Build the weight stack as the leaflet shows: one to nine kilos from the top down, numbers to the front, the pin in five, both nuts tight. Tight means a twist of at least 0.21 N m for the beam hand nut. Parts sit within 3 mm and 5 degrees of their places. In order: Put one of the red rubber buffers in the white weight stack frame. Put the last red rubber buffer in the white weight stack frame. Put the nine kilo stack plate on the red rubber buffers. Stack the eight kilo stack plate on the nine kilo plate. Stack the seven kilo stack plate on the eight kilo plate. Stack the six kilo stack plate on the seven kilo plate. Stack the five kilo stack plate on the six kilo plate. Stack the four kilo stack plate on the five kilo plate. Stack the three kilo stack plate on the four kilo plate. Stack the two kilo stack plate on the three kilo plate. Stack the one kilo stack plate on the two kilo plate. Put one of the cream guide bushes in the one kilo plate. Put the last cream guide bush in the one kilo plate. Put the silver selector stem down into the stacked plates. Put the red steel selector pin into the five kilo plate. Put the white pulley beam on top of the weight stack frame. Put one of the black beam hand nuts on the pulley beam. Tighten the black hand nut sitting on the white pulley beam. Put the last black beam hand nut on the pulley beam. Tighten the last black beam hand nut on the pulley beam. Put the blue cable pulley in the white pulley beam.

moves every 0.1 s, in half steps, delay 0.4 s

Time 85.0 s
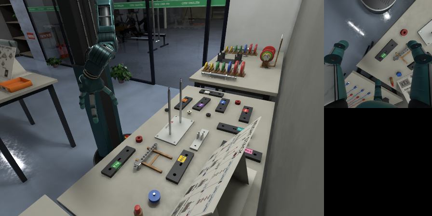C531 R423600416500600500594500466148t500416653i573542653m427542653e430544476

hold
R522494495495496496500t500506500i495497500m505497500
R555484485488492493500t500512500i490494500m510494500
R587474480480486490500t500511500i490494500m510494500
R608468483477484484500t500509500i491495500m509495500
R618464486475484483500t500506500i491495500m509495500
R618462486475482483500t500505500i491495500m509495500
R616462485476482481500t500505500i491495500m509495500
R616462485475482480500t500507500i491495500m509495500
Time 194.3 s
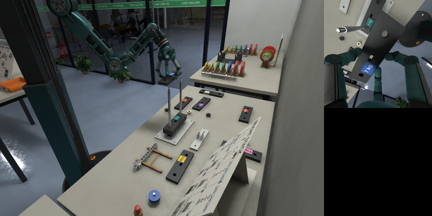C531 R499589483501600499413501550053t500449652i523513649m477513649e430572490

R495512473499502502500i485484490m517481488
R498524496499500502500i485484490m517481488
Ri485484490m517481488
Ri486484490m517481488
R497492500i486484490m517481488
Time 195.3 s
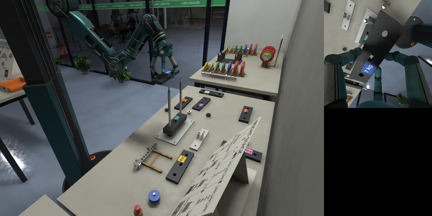C531 R494581463497600501416497554053t500449652i523513649m477513649e435569479

R526494483i486483491m516481489
R514492488i487483491m516480489
R504500495497500498500i487483491m516480489
R500512500i487483491m516480489
R499524502i487483491m516480489
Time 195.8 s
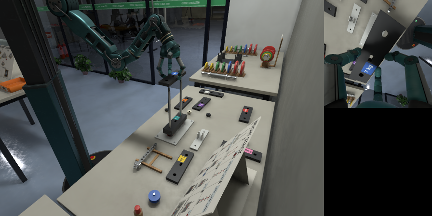C531 R503581458497600501416497554053t500449652i523513649m477513649e439565476

R500530500i487483491m516480489
R498520499i487483491m515480489
R497504500i487483491m515480489
Ri487483491m515480489
Ri487483491m515480489
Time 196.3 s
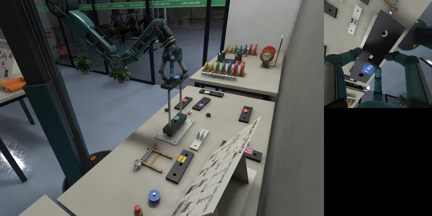C531 R505586457497600500416497554053t500449652i523513649m477513649e439565476

Ri488483491m515480489
Ri488483491m515480489
Ri488483491m515480489
R497490500i488483491m515480489
Ri488483491m515480489
Ri488483491m515480489
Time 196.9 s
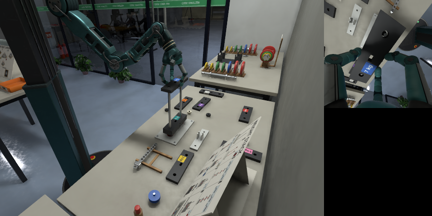C531 R505589457497600500416498554053t500449652i523513649m477513649e437567477

R497492500i488483491m514480489
Ri488483492m514480490
R497494500i489483492m514480490
R499500502i489483492m514479490
R499508502i489483492m514479490
R499520502i489483492m514479490
R499534502i489483492m514479490
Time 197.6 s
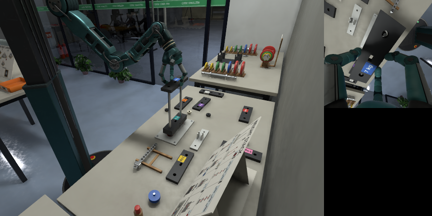C531 R505588457497600500416498554053t500449652i523513649m477513649e437567476

R497564500i489483492m514479490
R497590500i489483492m514479490
R497608500i489483492m514479490
R497612500500500497500i489482492m514479490
R497612500i490482492m513479490
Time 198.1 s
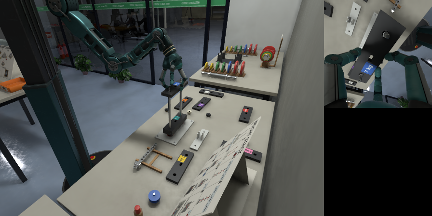C531 R505596457497600500416498554053t500449652i523513649m477513649e435569477

R500604500i490482492m513479490
R500586500i490482492m513479490
R498564499i490482492m513479490
R500544500i490482492m513479490
R500526500i490482492m513479490
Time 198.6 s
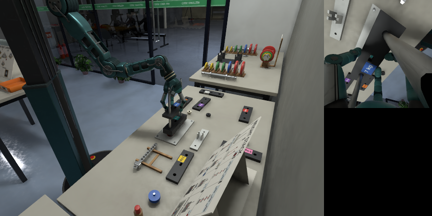C531 R504628457497600500416497554053t500449652i523513649m477513649e427574478

R499508502i490482492m513479490
Ri490482492m513479490
Ri490482492m513479490
Ri491482492m513478490
Rt500508499i508503500m495500499
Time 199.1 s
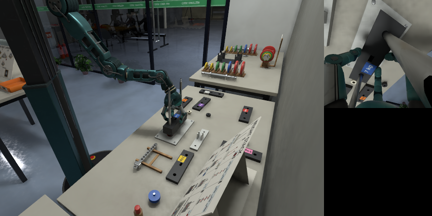C531 R505643457497600500416498554053t500449652i523513649m477513649e427574478

Rt500477498i510506499m490506499
Rt500472496m491505498
Rt500472495i510506499m490506498
R498506499502500501500t500496500i511506501m488507501
Rt500510503i507504503m492504504
R500502500t500514504i503501504m498501504
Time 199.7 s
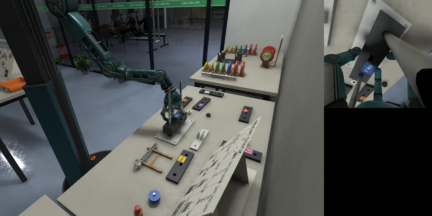C531 R505643457498600500416499554069t500439652i529517649m471517648e427574479

Rt500510502m501499503
hold
hold
hold
hold
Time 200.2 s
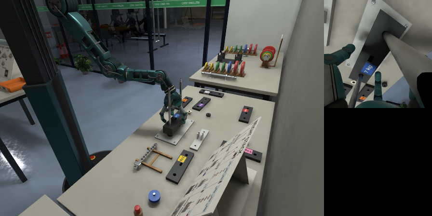C531 R505643457498600501416498554089t500433652i540523651m460523651e427574478

hold
R501502498
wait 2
R500496500t500504500i504502500m496502500
R500472500t500505500i512507500m488507500
R501444498
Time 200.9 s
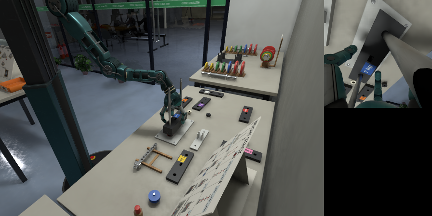C531 R504644457498600500416498554086t500436653i539523652m461522652e427574478

R505416497
R508396496t500501500
R507382498
R501378498500500503500
R501376498
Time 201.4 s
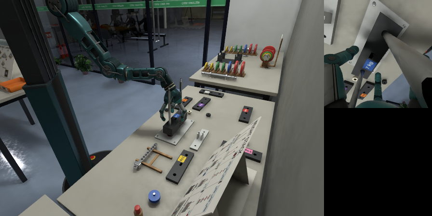C531 R505637457498600500416498554096t500441653i548528653m453527652e426574478

R502378501
R507386511504504501500
R515406527511510499500
R534456557524522496500
R547510585533532493500
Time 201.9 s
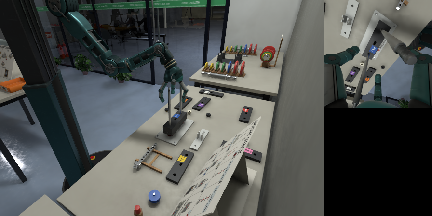C531 R506606456498600500416498554100t500441653i551529652m450529652e431571477

R548538601539538495500
R542546605541542497500
R532548602540546498500
R521550600539550502500
R505550593537550508500
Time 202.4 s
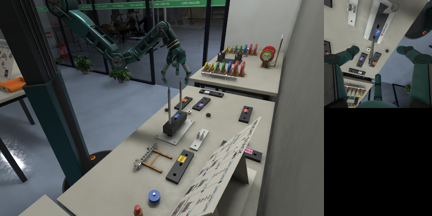C531 R512590468503599516425491565100t500441653i551529652m450529652e441564478

R494548585534552514500
R481548576531552519500
R472548572527552521500
R460546568523554526500
R454544565521554529500
